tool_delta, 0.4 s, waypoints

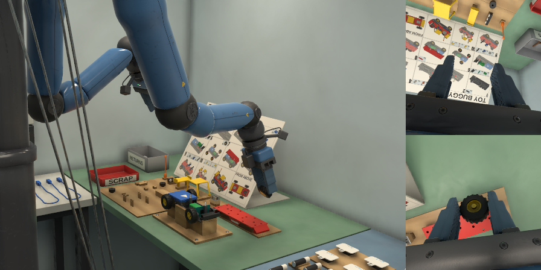R 196 490 1472, 30 95 4, 44 -10 -89, 43. L -134 307 1696, 37 87 34, -68 0 73, 56. Base. Camera 595, 1 23 97, 100 -2 0

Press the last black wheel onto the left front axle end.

R422488487507432486490 L500500500 B500500500
